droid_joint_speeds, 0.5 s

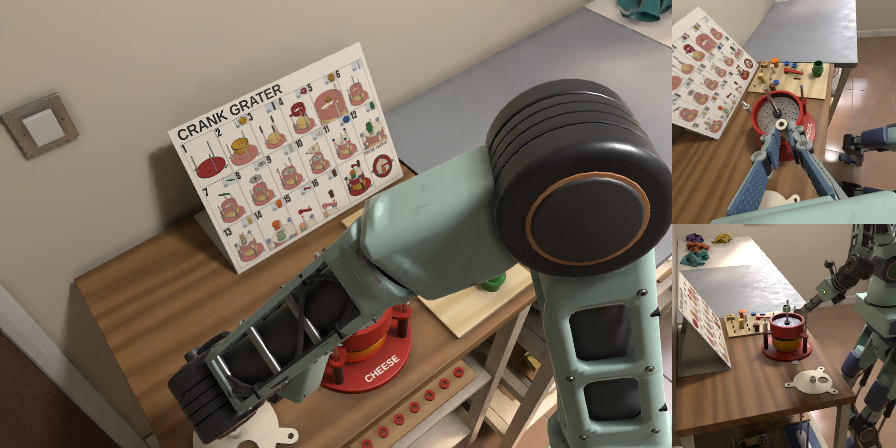R joints -2 18 47 127 -56 75 146, 382 76 210, 32 -63 -71, -89 -45 0, 16. Torso joints 396. Base. Camera 48 268 889, 54 -35 -77, -59 -81 -5

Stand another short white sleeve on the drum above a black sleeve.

[-0.04, 0.05, -0.01, -0.02, -0.01, 0.03, 0.06, 0.92, 0.000, 0.000, 0.000, 0.000]
